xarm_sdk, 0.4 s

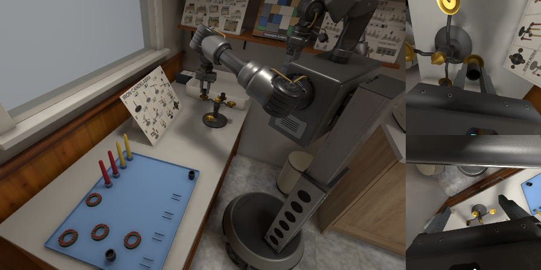R 210 14 462, 0 0 -100, -26 97 0, 110. L 609 130 188, 0 0 -100, 86 51 0, 28. Base. Camera -224 837 766, 58 -50 -64, -61 -79 8
right.set_servo_cartesian([210.1, 14.4, 462.4, 180.0, 0.2, -165.0])
right.set_gripper_position(850)
left.set_servo_cartesian([609.4, 129.5, 188.1, 180.0, 0.0, 120.7])
left.set_gripper_position(218)
base.move(0.0, 0.0, 0.0)

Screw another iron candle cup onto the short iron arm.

right.set_servo_cartesian([210.0, 14.8, 462.4, 180.0, 0.2, -165.0])
left.set_servo_cartesian([609.0, 129.8, 180.8, 179.9, 0.0, 120.7])
left.set_gripper_position(137)
